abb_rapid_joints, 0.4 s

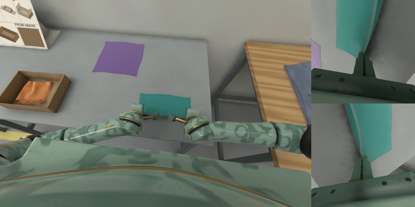R joints 46 35 -97 117 36 -97 33, 354 -114 803, 51 1 -86, 86 2 51, 2. L joints 17 30 -65 116 23 -98 10, 352 109 803, 53 0 -85, -85 -1 -53, 2. Torso joints 384. Base. Head 7 63. Camera 113 8 1400, 45 5 -89, 12 -99 0
T_ROB_R: MoveAbsJ [46.0,34.7,-97.1,116.7,35.8,-96.7,33.1], vmax, fine, tool0;
T_ROB_R: g_MoveTo 2.3;
T_ROB_L: MoveAbsJ [17.2,29.6,-65.3,116.2,23.3,-98.0,10.1], vmax, fine, tool0;
T_ROB_L: g_MoveTo 2.4;
Set_torso [383.7];
Set_base [0.0,0.0,0.0];
Set_head [6.9,63.0];

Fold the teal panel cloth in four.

T_ROB_R: MoveAbsJ [45.8,34.7,-97.2,116.5,35.2,-96.5,33.2], vmax, fine, tool0;
T_ROB_R: g_MoveTo 0.0;
T_ROB_L: MoveAbsJ [17.1,29.7,-65.7,116.0,22.3,-97.5,10.3], vmax, fine, tool0;
T_ROB_L: g_MoveTo 0.0;
